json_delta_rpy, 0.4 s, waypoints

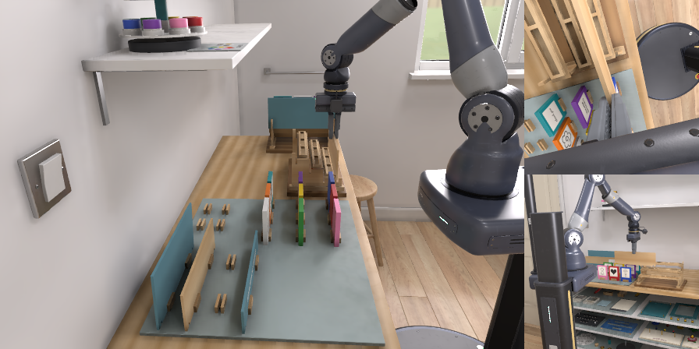R 342 -290 215, 0 1 -100, -99 12 0, 4. Base. Camera 595 812 581, -3 -91 -40, -100 5 -2

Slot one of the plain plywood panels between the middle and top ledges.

{"arm": {"position": {"x": 34.1, "y": -150.6, "z": -10.1}, "rotation": {"roll": -0.3, "pitch": -0.1, "yaw": 0.0}, "grip": 0.00}, "base": {"forward": -0.1, "left": 0.0, "turn_left": 0.0}}
